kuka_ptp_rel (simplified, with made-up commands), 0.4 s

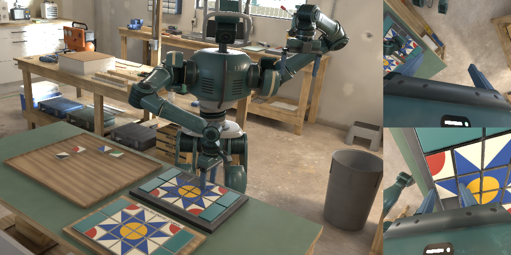R joints 86 23 -105 93 -95 74 19, 452 -67 39, 0 0 -100, 79 -61 0, 57. L joints 157 47 -118 100 -45 106 -132, 349 242 458, 1 0 -100, 0 100 0, 110. Torso joints 427. Base. Camera 1681 -238 750, -93 7 -37, 5 100 7

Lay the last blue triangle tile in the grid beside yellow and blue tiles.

R: PTP_REL {A1 1.81, A2 4.99, A3 0.20, A4 6.22, A5 0.13, A6 0.99, A7 0.93}
L: PTP_REL {A1 0.03, A2 -0.08, A3 0.03, A4 0.02, A5 0.05, A6 -0.01, A7 0.08}
